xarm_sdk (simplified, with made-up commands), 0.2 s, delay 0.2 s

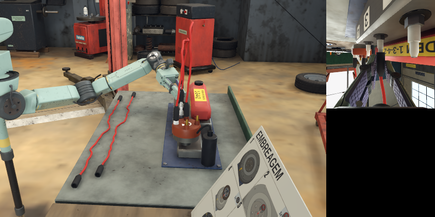R 873 182 144, 47 -82 -34, 87 49 0, 17. Base. Camera 869 -1044 573, -5 92 -38, 100 6 1
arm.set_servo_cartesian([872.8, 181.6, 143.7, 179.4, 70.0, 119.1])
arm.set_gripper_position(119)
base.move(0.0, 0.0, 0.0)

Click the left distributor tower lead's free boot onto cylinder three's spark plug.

arm.set_servo_cartesian([873.1, 181.5, 120.9, 179.1, 68.2, 118.9])
arm.set_gripper_position(3)
